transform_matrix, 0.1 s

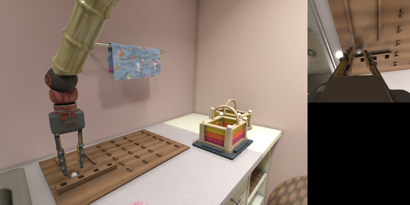R 665 232 58, 0 -1 -100, 0 -100 1, 34. Base. Camera 115 313 351, 78 -60 -18, -61 -79 -1
matrix: 1.000 -0.003 0.004 0.665 -0.003 -1.000 -0.009 0.232 0.004 0.009 -1.000 0.058; gripper: 0.034
base: 0.000 0.000 0.000

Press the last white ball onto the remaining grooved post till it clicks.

matrix: 1.000 0.005 0.003 0.665 0.005 -1.000 -0.002 0.232 0.003 0.002 -1.000 0.051
